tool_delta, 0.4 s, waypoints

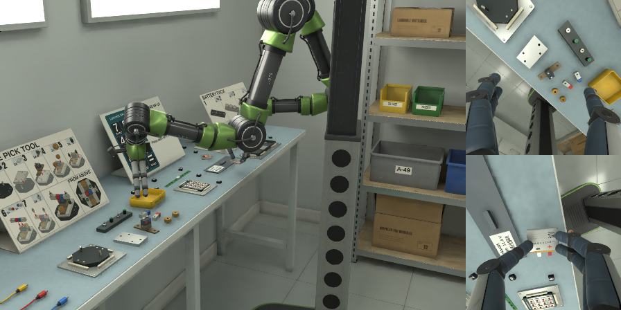R 23 684 2072, 1 100 1, 82 -1 -57, 34, tips 0 -25 144, 12 26 146, -12 26 146. L -291 582 1496, 0 100 0, -30 0 96, 126, tips 0 75 145, 12 -74 146, -12 -74 146. Base. Camera 1632, 0 31 95, 100 0 0

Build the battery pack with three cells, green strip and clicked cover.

R568439475491512548485t500507498i500494499m500494499 L501500500i500500500m500500500 B500500500
